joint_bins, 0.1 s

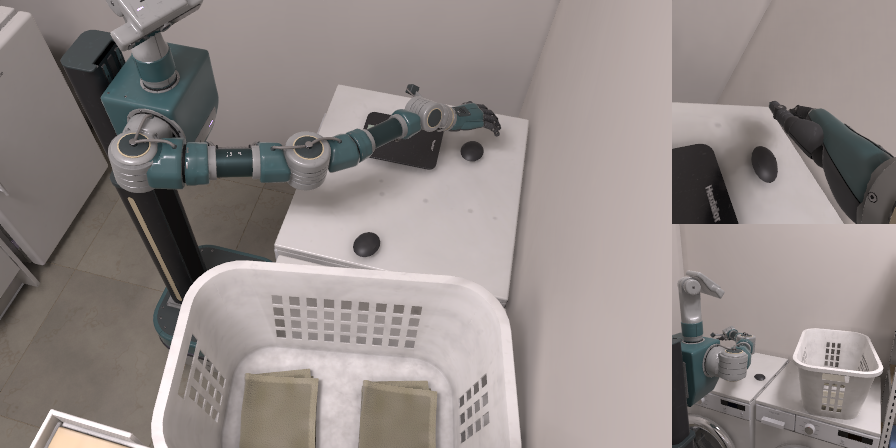R joints 82 -19 -91 33 -117 30 -156, 704 318 84, 26 21 -94, 72 61 34, 14, tips 69 88 87, 29 113 118, 6 121 126, -19 113 120, -42 96 104. Torso joints 664. Camera 652 -788 1194, -15 55 -82, 96 27 0

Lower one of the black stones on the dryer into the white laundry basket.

128 128 128 128 128 128 128 38 128 128 128 128 128 128 128 128 128 128 128 128 128 128 128 120
